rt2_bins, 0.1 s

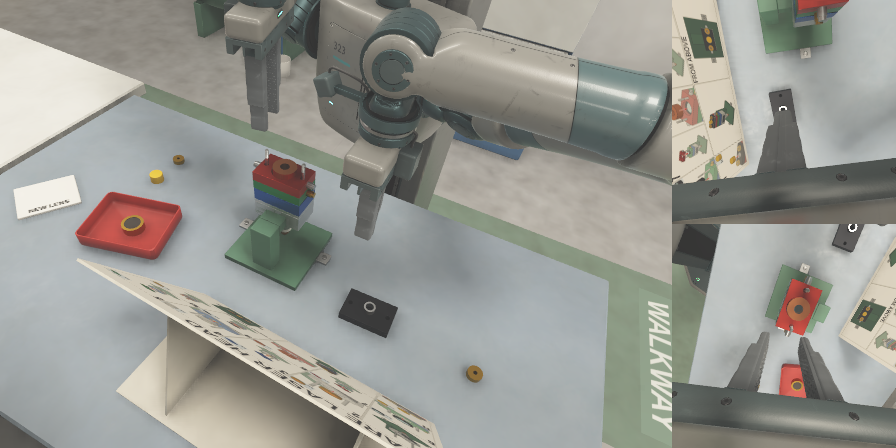R 422 53 1120, 0 0 -100, 87 49 0, 40. L 431 276 1045, 0 0 -100, -96 -30 0, 0. Camera 792 496 1495, -54 -41 -73, -68 73 9

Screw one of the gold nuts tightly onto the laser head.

0 128 128 128 128 128 128 175 128 128 128 128 128 128 255
